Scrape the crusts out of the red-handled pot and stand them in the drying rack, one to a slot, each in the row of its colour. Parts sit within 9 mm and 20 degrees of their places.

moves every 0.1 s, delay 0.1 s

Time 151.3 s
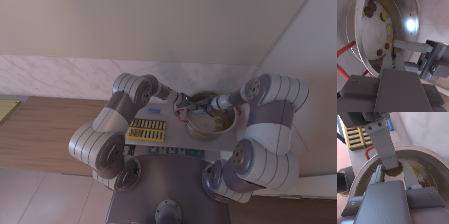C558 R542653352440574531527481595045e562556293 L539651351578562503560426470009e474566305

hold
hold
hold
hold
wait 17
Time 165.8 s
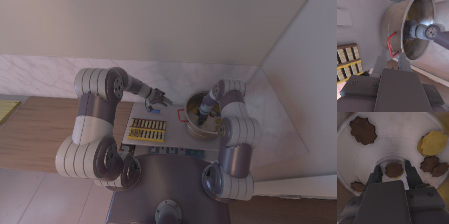C558 R561703357501600500519500598055e556585323 L501646353569572507571434473030e457556300

R500499500500500501485
hold
hold
hold
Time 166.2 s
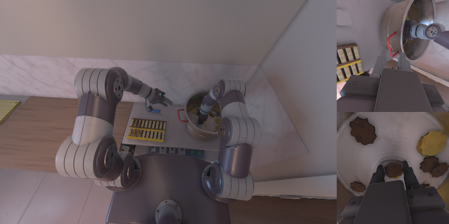C558 R561703357500600500519500598044e556585323 L501646353569572507571434473030e457556300

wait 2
R498490499502500502500 L505499498
R495479498503500505500 L512500498500500499500
R490468496505500510500 L517499497500501498500
R484459495507500515500 L520499497500501498500
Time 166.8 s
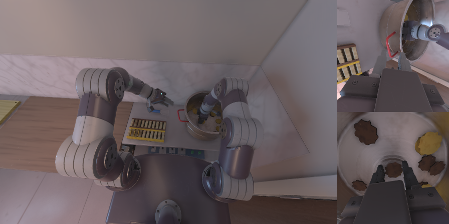C558 R560697357495600503519498598044e557578319 L504646353570571507570434473030e459557300

R480454493508500517500 L525499497500501498500
R478451492508500518500 L530500497501501497500
R477450492508500519500 L533500497501501496500
R477450493509500520500 L534499496500502496500
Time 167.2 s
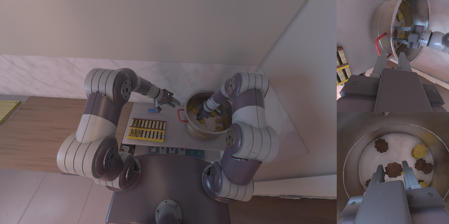C558 R551677355471594516521490597044e559563306 L516647352573569506567431472030e464558301

R478450494509500520500 L534499497500502496500
R480452494509500520500 L532500497500501496500
R484461494508500517500 L527501497501501496500
R488472496506500512500 L521503498501501496500
